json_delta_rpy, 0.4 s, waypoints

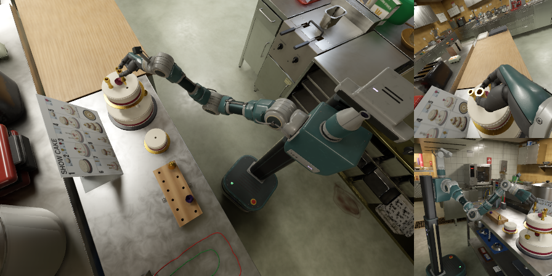R 329 -803 1161, 72 -42 -55, -50 -87 0, 9, tips 15 29 124, 16 60 126, 6 45 63, -10 43 56, -22 41 51. Base. Camera 567 -173 1822, -35 -21 -91, -65 75 8

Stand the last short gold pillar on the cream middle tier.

{"arm": {"position": {"x": 0.1, "y": -1.7, "z": -11.0}, "rotation": {"roll": 0.0, "pitch": 0.0, "yaw": -0.3}, "grip": 0.00, "thumb": {"thumb_x": 1.2, "thumb_y": 13.5, "thumb_z": -3.6}, "index": {"index_x": 2.0, "index_y": -12.8, "index_z": -4.1}, "middle": {"middle_x": 0.0, "middle_y": 0.0, "middle_z": -0.1}, "ring": {"ring_x": -0.1, "ring_y": 0.3, "ring_z": -0.3}, "little": {"little_x": 0.4, "little_y": 0.0, "little_z": 0.0}}}
